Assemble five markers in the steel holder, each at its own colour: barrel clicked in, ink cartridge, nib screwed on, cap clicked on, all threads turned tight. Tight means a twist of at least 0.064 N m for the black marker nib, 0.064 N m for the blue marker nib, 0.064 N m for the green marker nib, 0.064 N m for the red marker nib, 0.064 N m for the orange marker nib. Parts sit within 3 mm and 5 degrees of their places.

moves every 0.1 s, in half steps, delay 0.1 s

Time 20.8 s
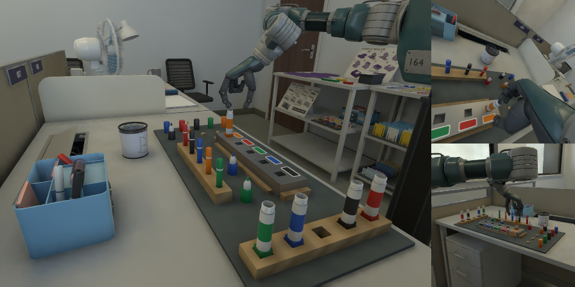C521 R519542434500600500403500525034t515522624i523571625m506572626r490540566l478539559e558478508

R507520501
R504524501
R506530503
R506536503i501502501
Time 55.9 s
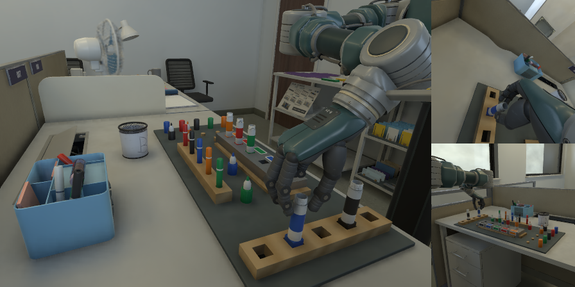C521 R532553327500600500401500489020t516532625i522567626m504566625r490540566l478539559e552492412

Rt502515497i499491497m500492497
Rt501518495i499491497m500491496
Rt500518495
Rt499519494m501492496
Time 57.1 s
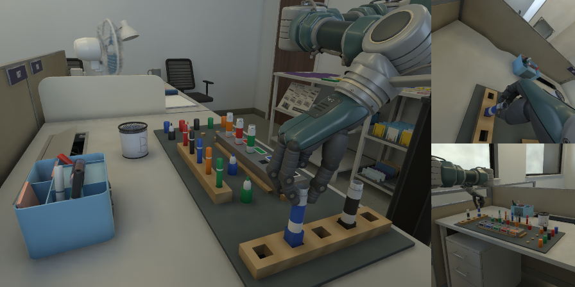C521 R532548328500600500401500489010t517537626i522562624m503561623r490540566l478539559e551490413

R501472578
R502486591501500499500e467498578
R504494595
R504494595
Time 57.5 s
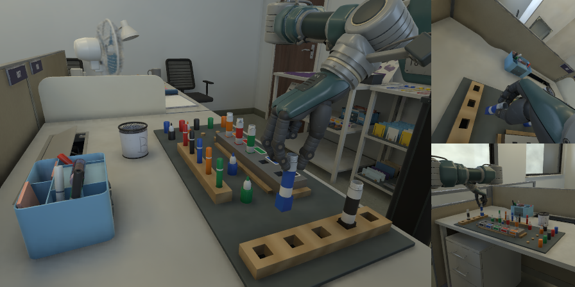C521 R532543344500600500401500490010t516536626i522562624m503561623r490540566l478539559e545487426

R501494595
R502496593
R502496593
R502494593
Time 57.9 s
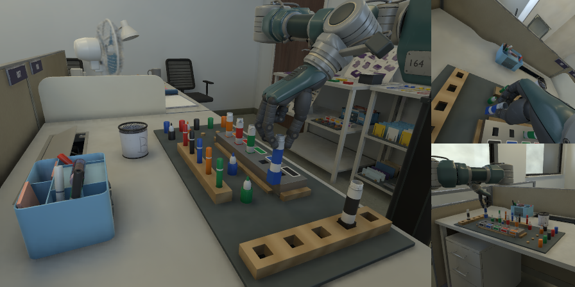C521 R533542364500600500401500489010t516536626i522562624m503561623r490540566l478539559e540486445

R502494593
R502494591
R502496576
R502498559
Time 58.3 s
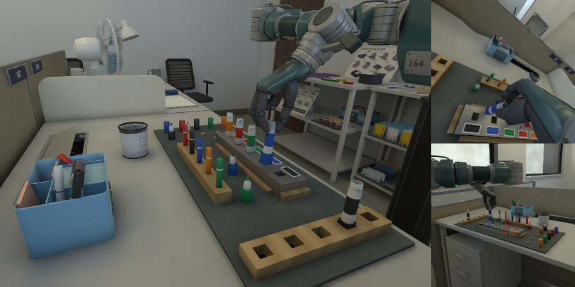C521 R533541384500600500401500489010t516536626i522562624m503561623r490540566l478539559e540485465

R504506535
R503512517
R503512506
R501506501
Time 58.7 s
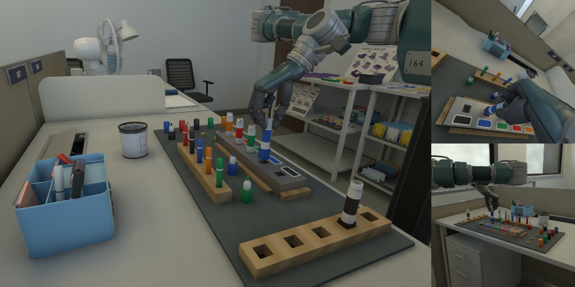C521 R533542391501600500401501489010t516536626i522562624m503561623r490540566l478539559e542485474

hold
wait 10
R503498497
hold
hold
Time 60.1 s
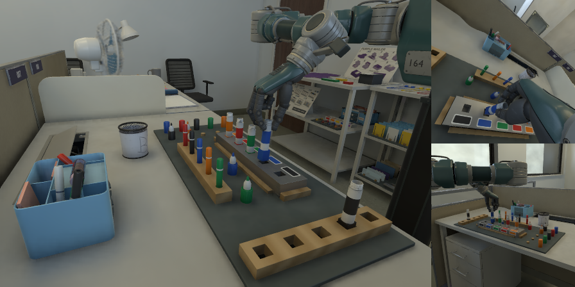C521 R533543391501600500401501489010t516536626i522562624m503561623r490540566l478539559e542486474

hold
R501500499501502499500
R500502497503506497500
R501504496504506496500
R503504497503506494500
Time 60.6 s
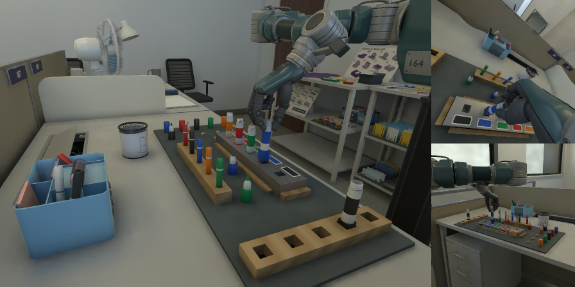C521 R533543390502600501400502491010t516536626i522562624m503561623r490540566l478539559e541486473

R501504499
R501504499
R503508500
R503510500
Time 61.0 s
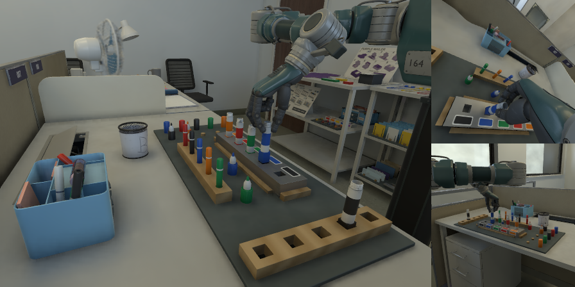C521 R533544390504600502400504494010t516536626i522562624m503561623r490540566l478539559e541486471

R501514499
R503518497
R503518497
R503516500
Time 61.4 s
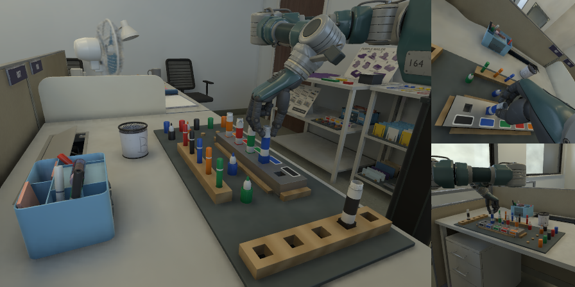C521 R533547390504600502400504494010t516536626i522562624m503561623r490540566l478539559e541487471

R503514500
hold
R503504500
hold
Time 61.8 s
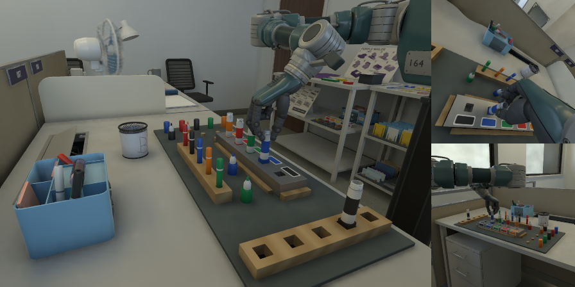C521 R533549390504600502400504494011t516536626i522563624m503561623r490540566l478539559e541488471

Rt500514496i499494498m501494497
Rt500505499i500498499m500498499
Rt500499500i500501500m500501500
Rt500499500i500501500m500501500
Rt500498499i500502500m500502500
Rt500498499i500502500m500502500
Rt500494499i500506500m500507501
Rt499486499i500511501m501512502
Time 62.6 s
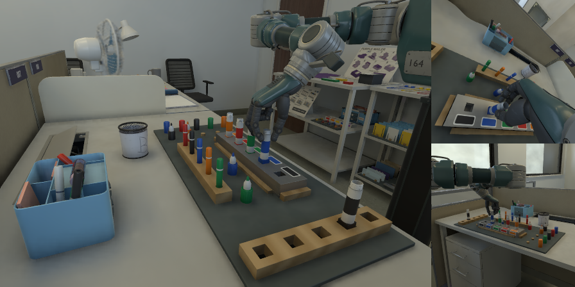C521 R533549390504600502400504494015t517534625i522565624m503564623r490540566l478539559e541489471

Rt499489500i501509501m502510502
Ri501504501
R501496499t499499500i501499500m502500501
R503484500500498503500i500497500m501497500
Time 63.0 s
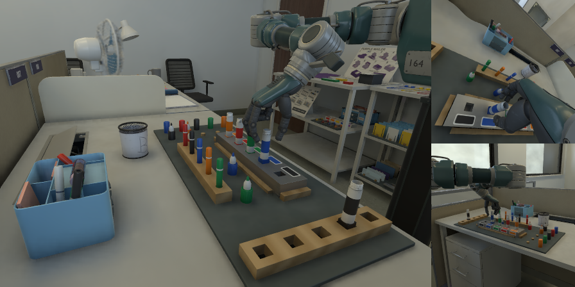C521 R533549390504600502400504494038t515522625i523575625m505575625r490540566l478539559e541489471

R506468500497494506500i500497500m501496500
R511458500497492506500
R518460502497492506500
R527478504
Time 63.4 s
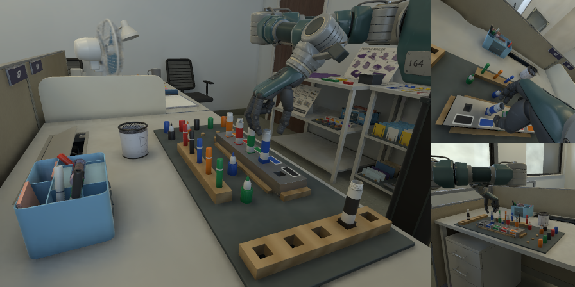C521 R533544390501600501400501491034t515522625i523571625m506571625r490540566l478539559e541486473

R528496506
R520512503
R510518501
R504520501
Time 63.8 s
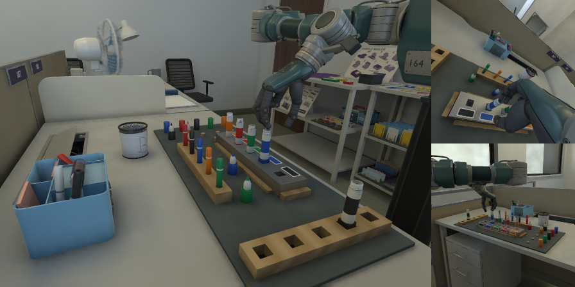C521 R538542391500600500401500489034t515522625i523571625m506571625r490540566l478539559e542486473

R506524503m500501501
R504530504
R504534504i501502501
R503530503m500503501
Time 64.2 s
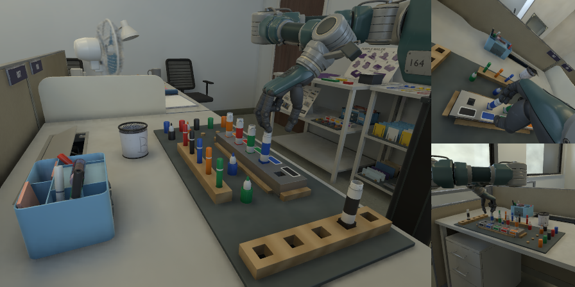C521 R538545392499600500401499488033t515522625i523570625m506570625r490540566l478539559e542487473

R507536504i501503501
R507536504
Ri501504501m500505502
hold
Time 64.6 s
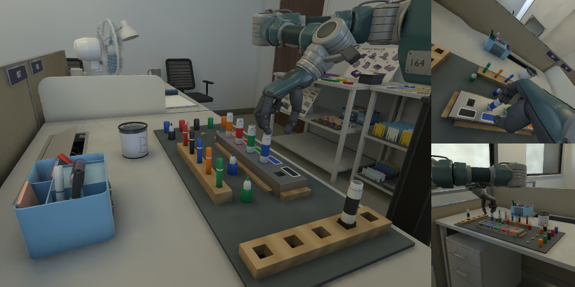C521 R538545392496600498401496489032t515522625i524570624m506569624r490540566l478539559e542488474

Ri501504502m500505503
R506532503t500499500i501506502m500507503
R504516501
R503500494i500506502m500507503
R509486475i500505502m500506503
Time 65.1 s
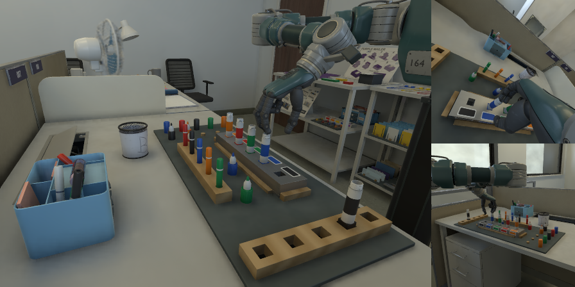C521 R538545392497600499401497489036t515521625i524572625m506572625r490540566l478539559e542488474

R517478452
R530480428i500498499m500501500
R537488413500500500500i500496499m500496499
R539496405i500497499m500496498
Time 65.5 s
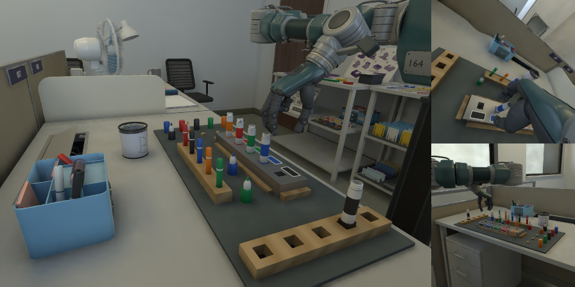C521 R542542381500600500401500489039t515521625i524575626m506577627r490540566l478539559e540486463

R540500404
R539500405m500498499
R537500404
R537500404
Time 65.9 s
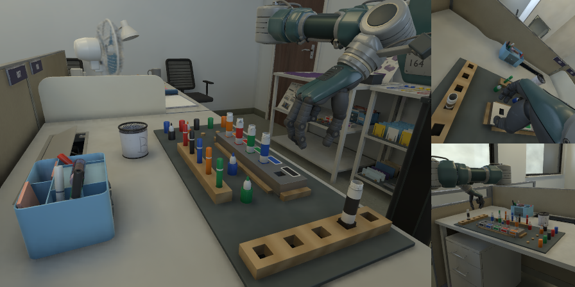C521 R549542361500600500401500489036t515521625i524573626m506573625r490540566l478539559e541487441

R539500405
R534500415e530508420
R527500431e529510435
R519506456
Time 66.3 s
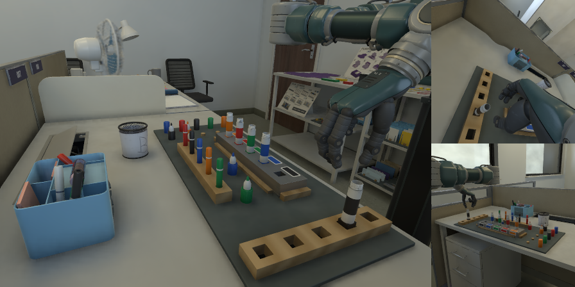C521 R556542342500600501401500489036t515521625i524573626m506572625r490540566l478539559e547487421

R511512477
R504514493
R501508499
hold
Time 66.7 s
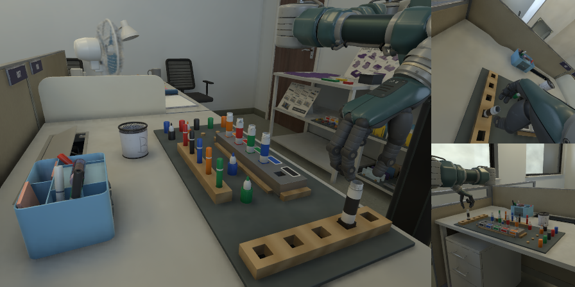C521 R557544337500600500401500489036t515521625i524573626m506572625r490540566l478539559e550489415

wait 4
R501500501
hold
hold
hold
R501504501500502500500
R501510501
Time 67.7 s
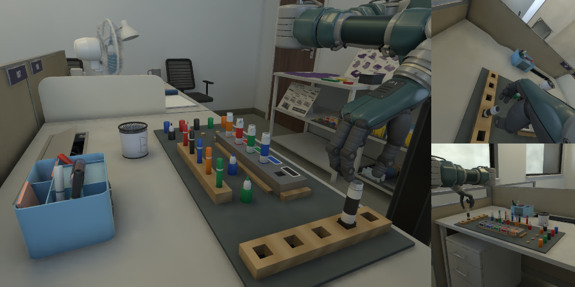C521 R557544337500600500401500489036t515521625i524573626m506572625r490540566l478539559e550489415

R500518500500502500500
R501524499
R503526500
R503526500
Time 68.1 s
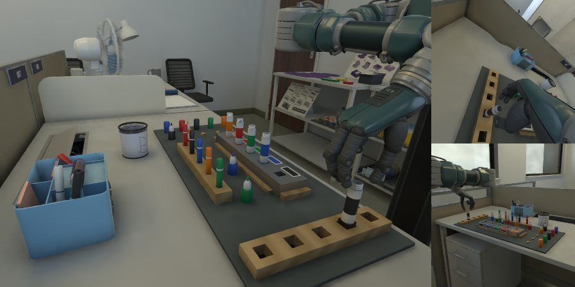C521 R557548338500600500400500490036t515521625i524573626m506572625r490540566l478539559e550491415

R503520500
R503514500
hold
hold
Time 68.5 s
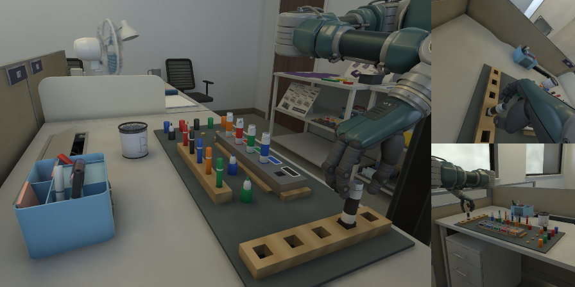C521 R557552338500600500401500490036t515521625i524573626m506572625r490540566l478539559e550493415

R500500500
hold
Rt501509500i497494500m498494500
R503500500t501512500i499495500m498492498
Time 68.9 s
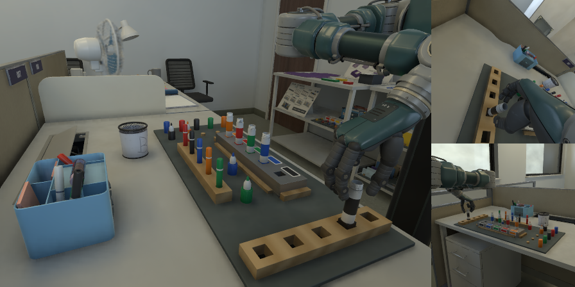C521 R557553338500600500401500490036t515521625i524573626m506572625r490540566l478539559e550493415

Rt501512500i499490498m498491497
Rt501513499i500490498m499491497
Rt502513498i499491497m500492497
Rt502516496i499491497m500492497
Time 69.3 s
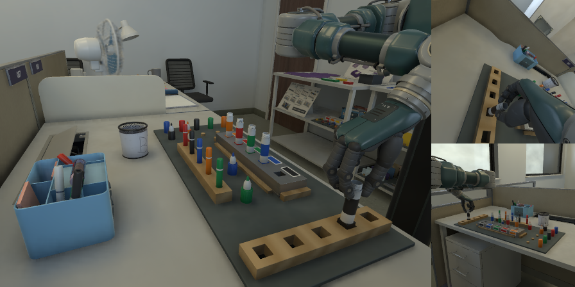C521 R557553338500600500401500490013t516534625i522562625m504562623r490540566l478539559e550493415

Rt502518495i499491497m501492496
Rt500518494
Rt499519494
hold
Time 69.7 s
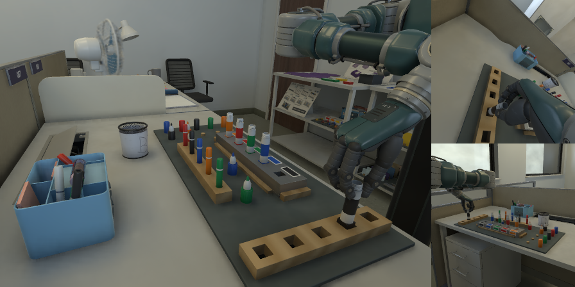C521 R557553338500600500401500490011t517536625i522562624m504561623r490540566l478539559e550493415

hold
R501480501
R500462506
R490454524
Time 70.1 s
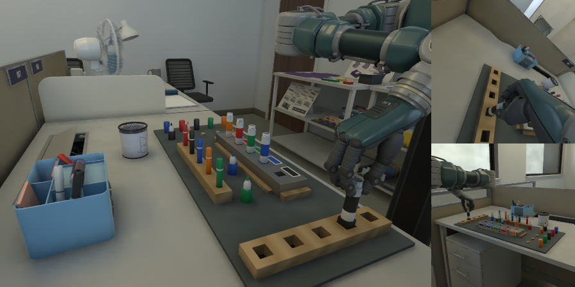C521 R557550338500600500401500490011t516536625i522562624m504562623r490540566l478539559e550493415

R480458545
R467470566e468488571
R463484579
R460492585
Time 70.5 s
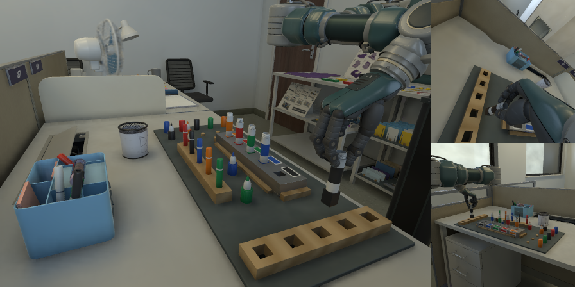C521 R552543348500600500401500490011t515536625i522562624m504562623r490540566l478539559e546488424

R460492585
R461492583
R463492579
R469494568
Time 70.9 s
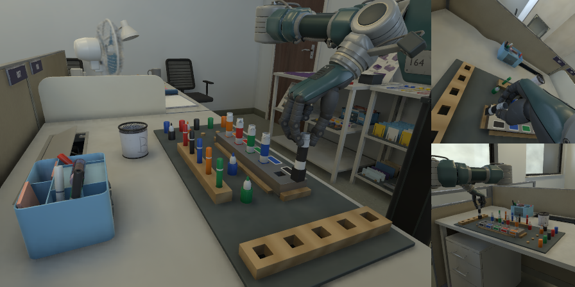C521 R544541366500600500401500490011t515536625i522562624m504562623r490540566l478539559e541486443

R477498551
R487506530
R494512514
R499510504
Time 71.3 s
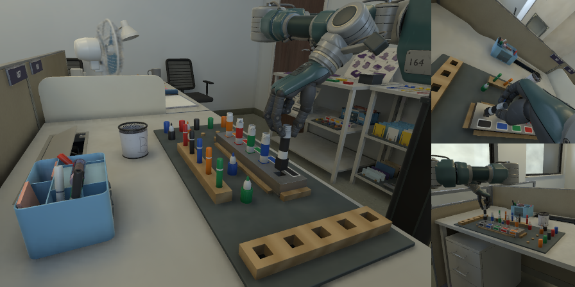C521 R539542376500600500401500490011t515536625i522562624m504562623r490540566l478539559e540485456

R501506499
hold
hold
hold
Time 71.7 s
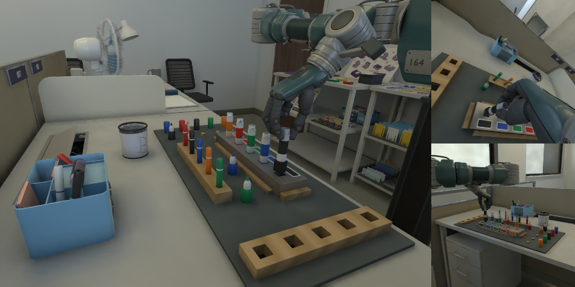C521 R539543376500600500401500490011t515536625i522562624m504562623r490540566l478539559e540486456

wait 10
R504500499501504499500
R503502497501508499500
R503504497501510499500
R503504497501510499500
R501502499501506499500
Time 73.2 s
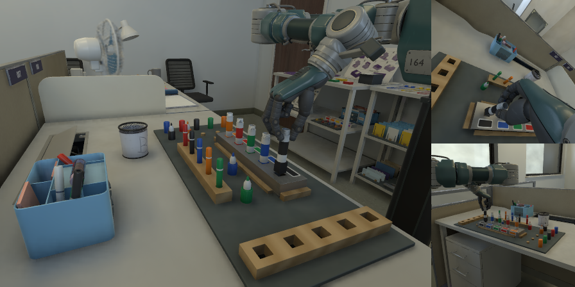C521 R539544375501600501400501494011t515536625i522562624m504562623r490540566l478539559e540487455

R501504499501504499500
R501506499
R503508500
R503512500
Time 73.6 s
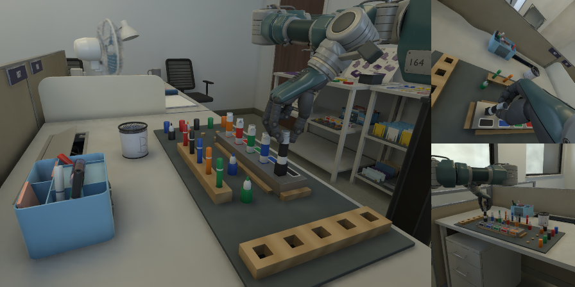C521 R539545375502600502400502498011t515536625i522562624m504562623r490540566l478539559e540487453

R503518500
R503520497
R503518497
R503516500
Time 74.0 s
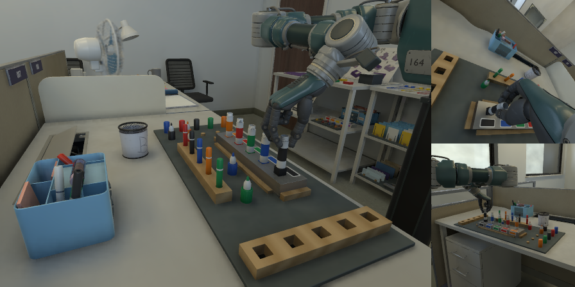C521 R539547375502600501400502498011t515536625i522562624m504562623r490540566l478539559e540489453

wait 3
Rt500509497i499496498m500496498
Rt500501500i500500501m500499500
Rt500499500i500501500m500501500
Rt500499500i500502500m500502500
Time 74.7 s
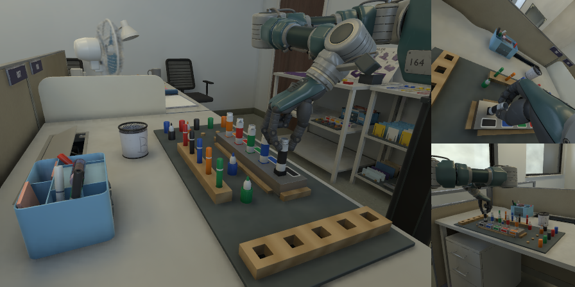C521 R539549375502600501400502498012t515535625i522562624m504562622r490540566l478539559e540490453

Rt500498499m500503500
Rt500498499i500503500m500503500
Rt500488499i501509501m501510502
Rt500488499i501510501m501511502
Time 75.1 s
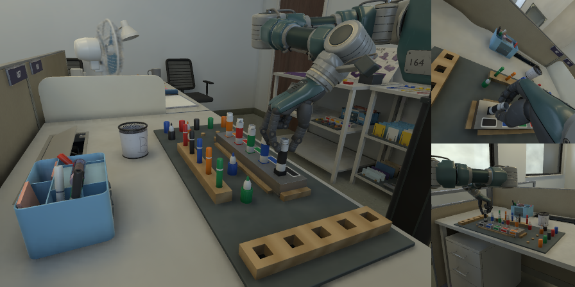C521 R539550375502600502400502498017t515533625i522565624m504565623r490540566l478539559e540490453

Rt500491500i501507501m502508502
Rt500497500i501502500m502502501
R503490497499498501500i501498500m501498501
R504476499499492501500m500497500
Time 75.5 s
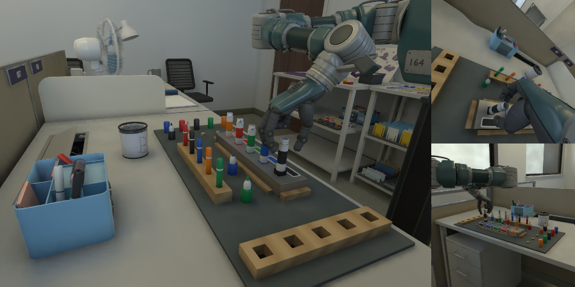C521 R539550375502600502400502498038t515521625i523574625m506575625r490540566l478539559e540490453

R507462501497488503500i500498500m500497500
R514458503497488503500
R523468503499490501500
R530488504
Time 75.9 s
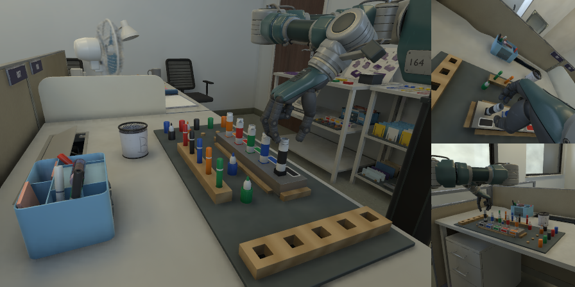C521 R540543376500600500400500491035t515522625i524571625m506572625r490540566l478539559e540486456

R527506504
R514516503
R507520501
R504522501
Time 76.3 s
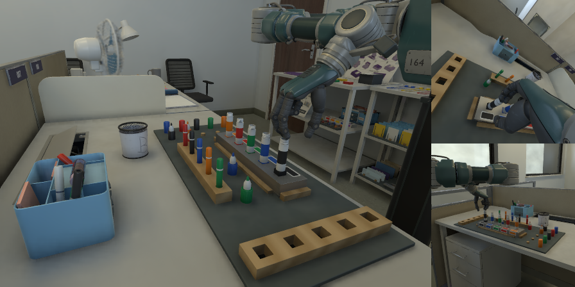C521 R544543376500600499401500489034t515522625i524571625m506571625r490540566l478539559e540486456

R503528503
R503534503i500502501m500502501
R504536504
R506534506503500497500m500503502
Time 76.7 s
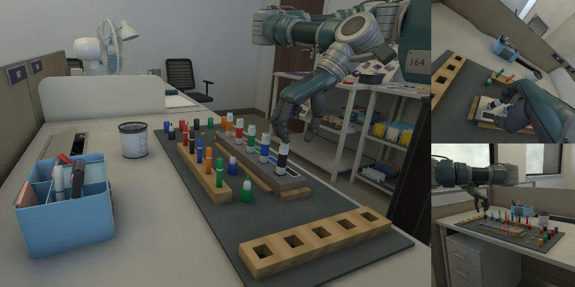C521 R544545377499600499401499489033t515522625i524570625m506570624r490540566l478539559e540488456

R506538506i500503502
Rm501504502
Ri500504502
Rm501505503
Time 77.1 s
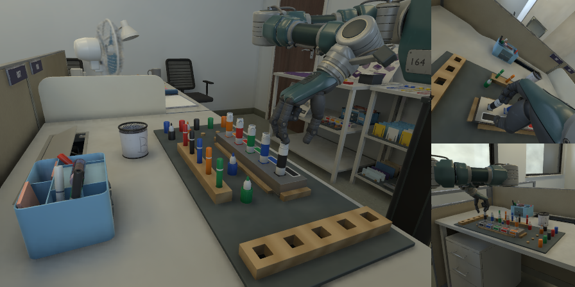C521 R544545377497600497401496489032t515522625i523569625m506569624r490540566l478539559e540488456

Ri500505502m500505503
R506528503t500503499i500501500m500502501
R504512501t500508499i500498500m500499500r500500499l500500499e501510499
R493496496506498492500t501512497i499495499m500495499r500500497l501500497
R476482490503494494500t501513497i499494499m500494499
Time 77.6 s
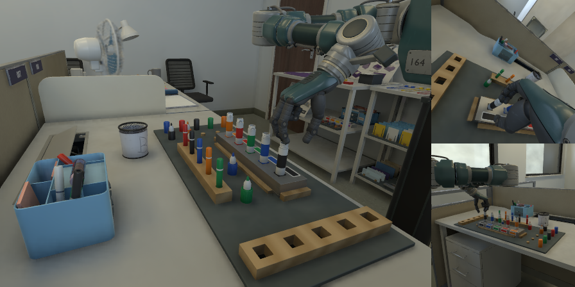C521 R544545377497600498401497489030t515525624i524570625m506570624r490540566l478539559e540488456

R453476481500490497500t501510498i499494499m500495499r500500497l501501497
R432482477501484499500t499492502i501503501m500503501r500500502l500500502
R414494473500482500500r500500502l500499503
R408500470500480500500
